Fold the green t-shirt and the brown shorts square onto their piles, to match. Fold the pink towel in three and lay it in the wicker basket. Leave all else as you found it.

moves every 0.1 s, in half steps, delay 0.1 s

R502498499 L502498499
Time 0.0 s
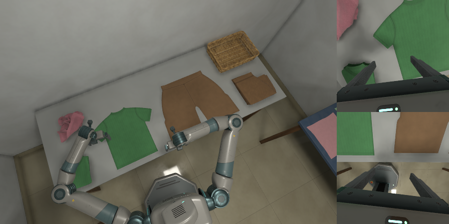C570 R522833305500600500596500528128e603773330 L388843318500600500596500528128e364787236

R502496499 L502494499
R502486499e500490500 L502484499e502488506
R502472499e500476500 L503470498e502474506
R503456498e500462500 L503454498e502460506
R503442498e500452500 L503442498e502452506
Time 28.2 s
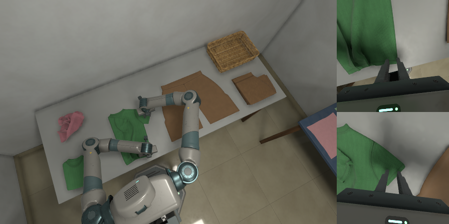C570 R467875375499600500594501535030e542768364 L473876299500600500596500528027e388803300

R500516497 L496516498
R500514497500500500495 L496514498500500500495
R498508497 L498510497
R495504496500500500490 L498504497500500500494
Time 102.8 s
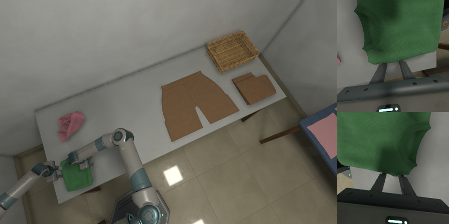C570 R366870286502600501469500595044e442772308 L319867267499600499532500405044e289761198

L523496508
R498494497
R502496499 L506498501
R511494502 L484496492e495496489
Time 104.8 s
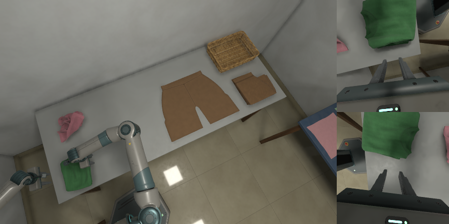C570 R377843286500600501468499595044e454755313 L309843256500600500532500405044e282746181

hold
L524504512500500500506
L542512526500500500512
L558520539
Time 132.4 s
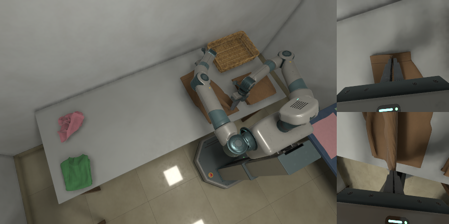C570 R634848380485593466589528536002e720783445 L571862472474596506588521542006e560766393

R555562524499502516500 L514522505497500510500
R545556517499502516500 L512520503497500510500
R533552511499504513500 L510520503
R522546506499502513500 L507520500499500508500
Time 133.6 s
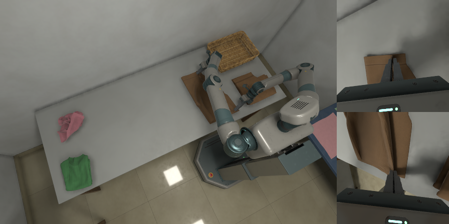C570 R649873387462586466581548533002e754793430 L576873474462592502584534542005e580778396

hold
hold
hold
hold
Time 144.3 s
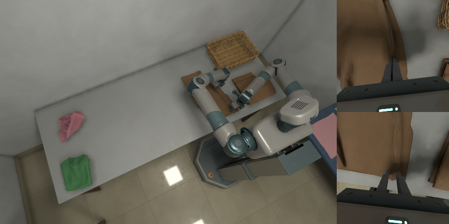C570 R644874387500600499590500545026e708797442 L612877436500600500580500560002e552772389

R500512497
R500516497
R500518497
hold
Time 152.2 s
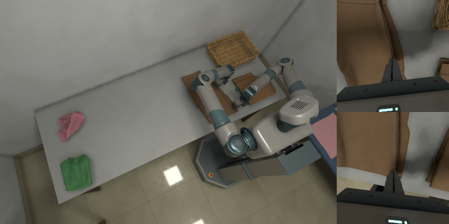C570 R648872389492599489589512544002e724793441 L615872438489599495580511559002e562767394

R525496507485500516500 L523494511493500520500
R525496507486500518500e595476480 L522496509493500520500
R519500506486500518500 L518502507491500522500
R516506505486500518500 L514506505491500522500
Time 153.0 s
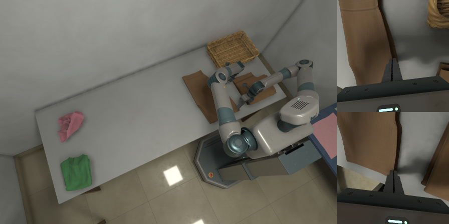C570 R655874392473592473584537539002e751789434 L621874441467593485574536557002e588773398

L499498498
hold
hold
L500498497
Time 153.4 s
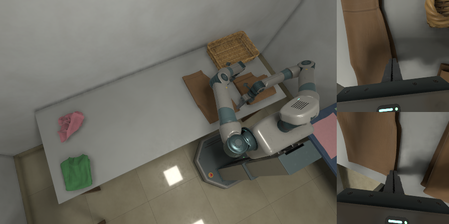C570 R655874392471592472584538539002e752789433 L621874441465592484573537557002e589773398

hold
hold
L500498497
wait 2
R503496498501498494500 L503494498504500495500
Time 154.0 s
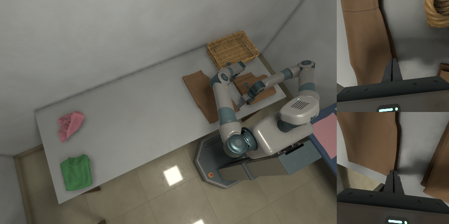C570 R655874392471592472584538539002e752789433 L621874441465593484573537557002e590773398

R507494500505498489510 L507492500505500489510
R508492501507498485508 L508490501507500485508
R507492502507500485508 L506492501507500485518
R507492502507500485500 L508492501507500485500
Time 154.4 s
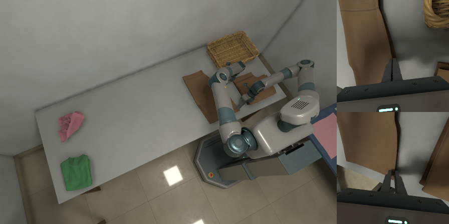C570 R656873392476593474585533540012e750788434 L622873442470594486575533557002e586772398

R508488501507498485506 L508488501507502485523
R508472504510490483500 L507472500507508480500
R507454510513482481505 L503454498509514476505
R508440514515476477500 L502438496510520470500
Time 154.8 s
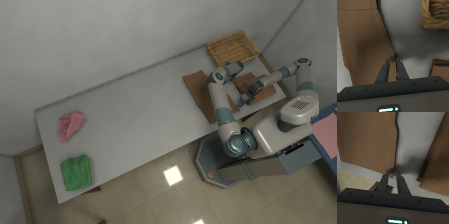C570 R658870393486597478587523544030e742786439 L624870442480598491580521557030e576768397

R506436518517474475505e422448540 L498436491510524470505
R501446519513472483500e438450531 L483446480506530478500
R495462521508470491505e458460521 L465460466502534486505
R492474523504468499500e477464512 L449472458501538494500
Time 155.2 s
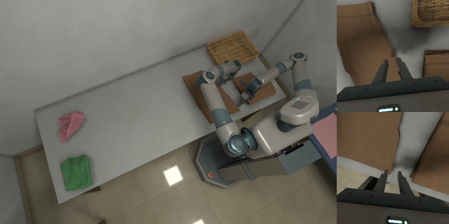C570 R658861396499599485582509557035e733779443 L623862441493600498588507547035e564763395

R489478523504466502505e484472509 L444476454499540496505
R488478524504466502500 L441478454499542498500
R488478524504466502505 L438476453499542498505
R486478525504468502500 L441476454499542498500
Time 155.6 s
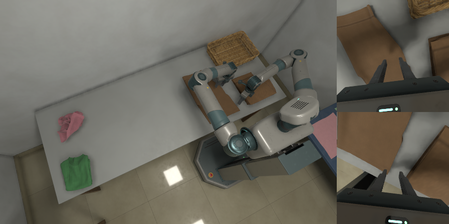C570 R657857400502599487569508572045e730774445 L614857434496600500597504525045e551759390

R486478525504468502505 L441478454499540498505
R486476525504466502500 L441478454499540498500
R488476524504466502505 L440478455499540498506
R488476524504466502500 L441478454499542498500
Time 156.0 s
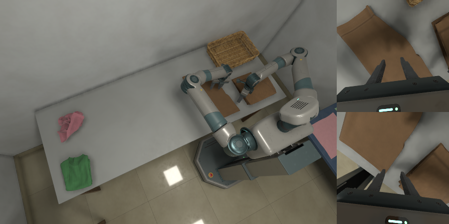C570 R654853406503599490552507585060e727769447 L603853426497600500600503498061e536754382

R488478524502468503506 L441478454498542497505
R486478525502468503500 L441478454499540498500e440476452
R485480523504466502500 L442480455499540498500
R473494525505464504500e475482506 L454494462499542498500
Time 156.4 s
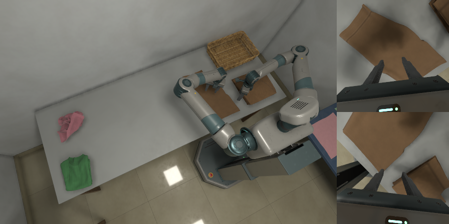C570 R653850409503600492536507593066e727766447 L594850420499600500597501477066e528752376

R461510524505462504500e460496507 L466510468499542498500
R452522526502462503500e453502507 L475522473500544500500
R448528524502462503500e449516505 L481528474500544500500
R449528525504462502500e449514505 L482528476500544500500
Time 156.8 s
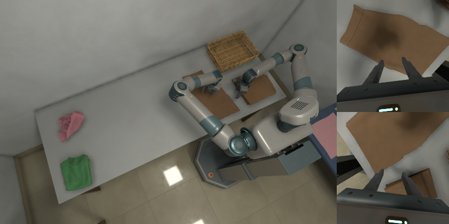C570 R646851415503600495512505599066e720765448 L587851414500600500587500450066e521751370

R448528524505462504500e451514504 L482528476498544501500
R448528524505460504500 L482528476500544500500
R446528525504460505500 L481528474500544500500
R446528525502460503500 L481528474500542500500
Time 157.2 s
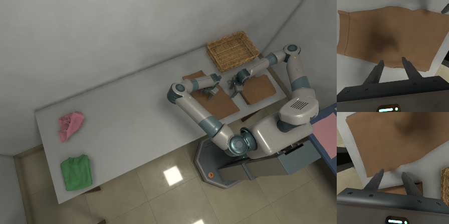C570 R638856419502600497492503600066e713767449 L584856410500600500573500432066e520753368

R447526526502462503500 L481526477500544500500
R449526525504462505500 L481526477501544502500
R452526523505464504500 L483526477500542500500
R466518515504474502500 L490518483500528500500
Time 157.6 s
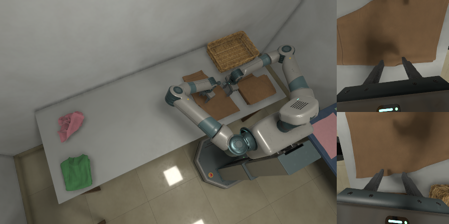C570 R628861424501600499466502594066e704769449 L580861406500600500550500413066e516756365

L496508491500514500500
R494500502
hold
hold
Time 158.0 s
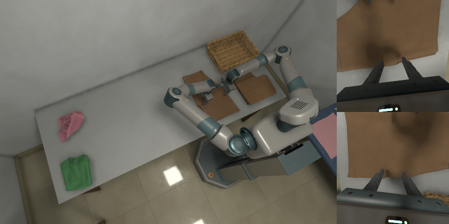C570 R624863425501600500458500591066e701770449 L579863405500600500542500409066e516757364

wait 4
L500498500
hold
hold
L502500499
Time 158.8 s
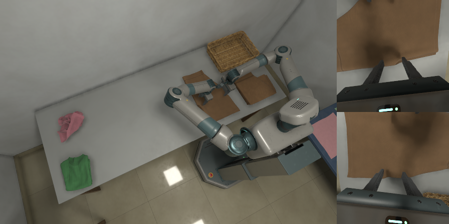C570 R624863425500600500458500591066e701770449 L579863405500600500542500409066e516757364

hold
hold
R503522500500500500503 L503522500500502500503
R502546503501500502506 L505544504500502500506
R504564505 L506564505e516544515
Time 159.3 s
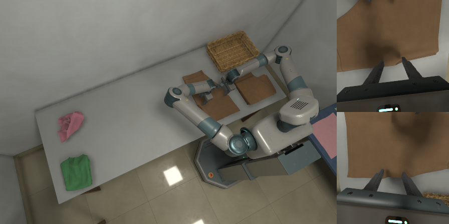C570 R624865426500600500459500591072e701772449 L579865405500600500542500409072e516759365

R503564508 L506566508e521542519
R504550505 L504550505e514532512
R501534502e495518496 L503532500
R502520499 L502520499
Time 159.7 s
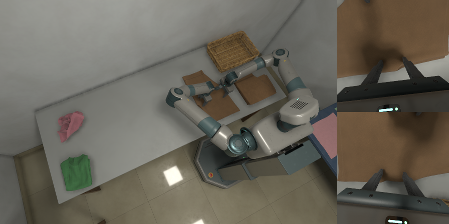C570 R625875427500600500458500591072e701778448 L580876407500600500541500409072e519765367

R499514498 L502514499
hold
hold
R502506499498500501490 L502506499500500500490
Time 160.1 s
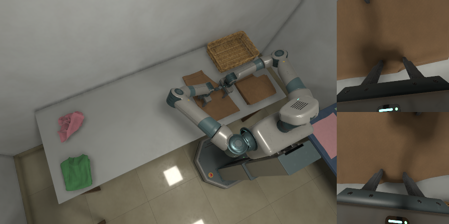C570 R625877427500600500458499591072e701778447 L580877406500600500541500409072e519766367

R502504499498500501490 L502504499500500500490
R502504499500500500500
hold
R502504499502500499492 L499504498500500500492
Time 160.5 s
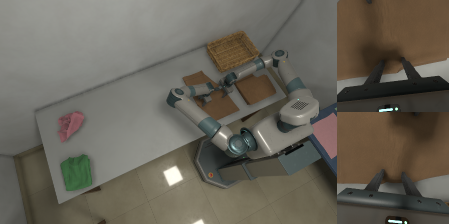C570 R625877427499600500458500591063e701778447 L580877407500600500541500409063e519766367

R502504499500500500500
hold
hold
hold
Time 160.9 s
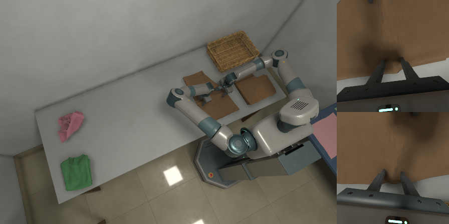C570 R625877427499600500458500591055e701778447 L580877407500600500541500409055e519766367

R502504499500500500492 L500504497500500500492
hold
R503504500500500500503 L499504496500500500503
hold
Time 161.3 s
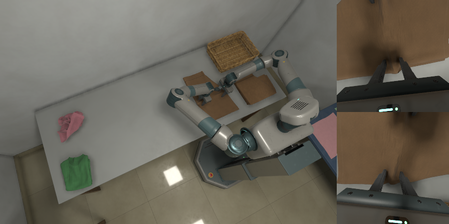C570 R624877427499600500458500591048e701778447 L580877407500600500541500409048e519766367

R503504498502500499490 L499504496500500500490
R503504498502500499490 L500504497500500500490
R503504498500500500490 L500504497498500501490
R502506499500500500500
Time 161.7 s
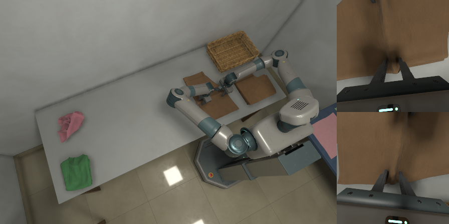C570 R625877427499600500458500591041e701778447 L580877407500600500541500409041e519766367

R502506499500500500494
L500506497500500500500
R504506499500500500490 L500506497500500500491
R504504499500500500490
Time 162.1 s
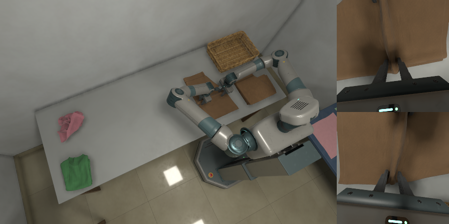C570 R624877427499600500458500591025e701778447 L580877407500600500541500409027e519766367

R504506499499500498494 L499506496500500500492
hold
hold
hold
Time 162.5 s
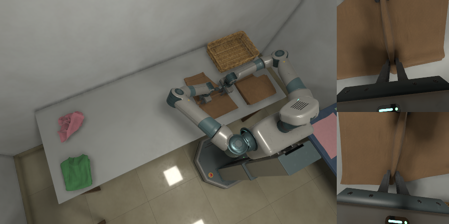C570 R624877427499600500458500591020e701778447 L580877407500600500541500409020e519766367

R503506498502500499490 L500506497500500500490
R503506498502500499490 L500506497500500500490
R503506498500500500494 L499508498500500500493
R503506498499500498494 L498508497500500500493
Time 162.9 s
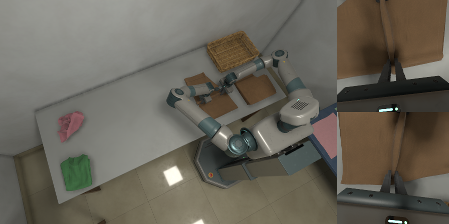C570 R624877427499600500458499591013e701778447 L581877407500600500541500409014e519766367

R503508498499500498495 L498506497498500501494
R503508498499500498495 L499506496498500501494
R503508498500500500495 L500508497498500501495
hold
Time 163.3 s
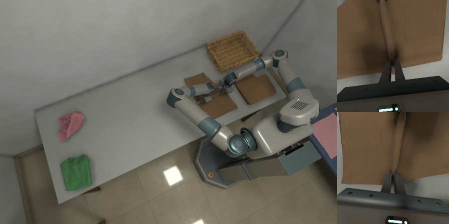C570 R624877427499600500458499591010e701778447 L580877407500600500541500409011e519766367

L499508496500500500500
R504508499499500498500
hold
hold
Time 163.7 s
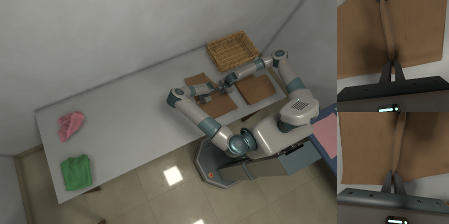C570 R624877427499600501458499591010e701778447 L580877407500600500541500409011e519766367

hold
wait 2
R503494498 L498492497
R503480498 L498478497
R503466498 L499466498
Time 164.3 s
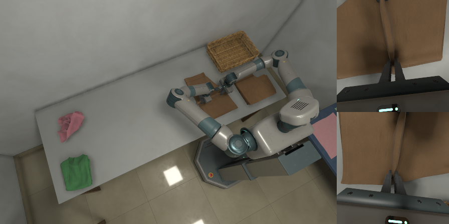C570 R624877427499600500458499591009e701778448 L580877407500600500541500409011e519766367

R503456498 L500456497
R503444498 L500444497
R503434500 L502434499
R501428502e503450508 L500428500
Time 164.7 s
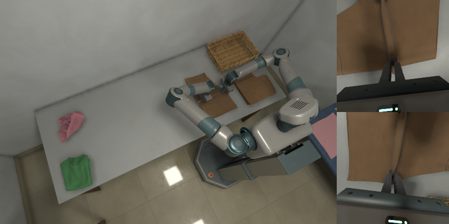C570 R625869427499600500458500591008e702773449 L580869407500600500541500409011e517760366

R501426502 L498426501
R500426503 L498426501e496448495
R500426503 L498426501
R501426502 L500424500
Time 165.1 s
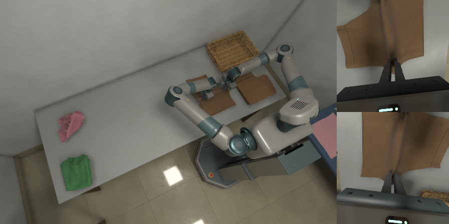C570 R624858427499600500458500591008e703766449 L580858407500600500541500409011e516754365

R501424502 L498426501
R500420510 L499420508
R499416516 L497416517
R499412523 L497412522
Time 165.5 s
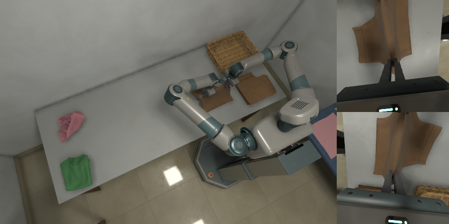C570 R624844429499600500458500591008e705756450 L580844408500600500541500409010e516743363

R498412524 L498410524e506448495
R499410526 L497410522e509448496
R498410524 L497410522e508450494
R498410524 L497410522e509454496
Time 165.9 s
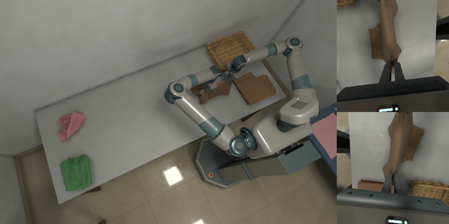C570 R624829433499600500458500591008e707748450 L579829413500600500541500409010e517734361

R499412526 L497412527e510458497
R504424536 L503424535e519466509
R510436547 L509436546e528476521
R514446557 L515446554e538478532
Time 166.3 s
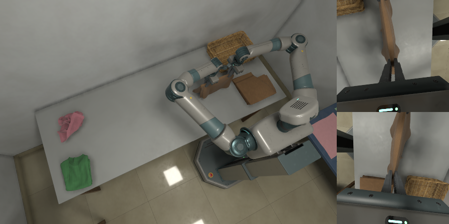C570 R623815438499600500458500591008e708740449 L579815418500600500541500409010e519727362

R517450560 L517450560
R519450560 L517450560
R517452554 L516450555
R513464538 L510464537
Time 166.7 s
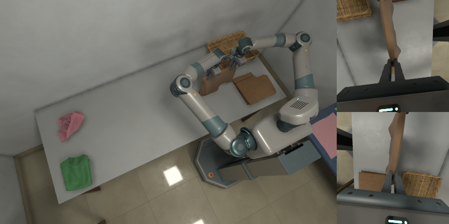C570 R626807449499600499458500591008e712737448 L582807429500600500541500409010e526724367

hold
hold
hold
hold
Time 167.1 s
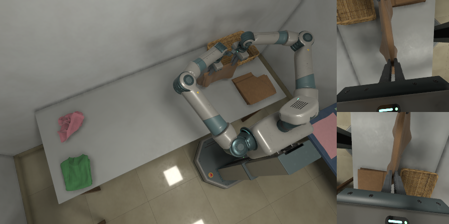C570 R627803453499600500458500591008e713736448 L583803432500600500541500409010e527723368

R500498497
hold
hold
hold
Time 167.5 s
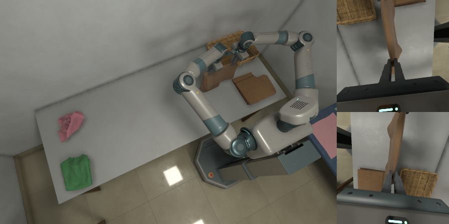C570 R627803453499600500458500591008e713736448 L583803432500600500541500409010e527723368

hold
hold
hold
hold
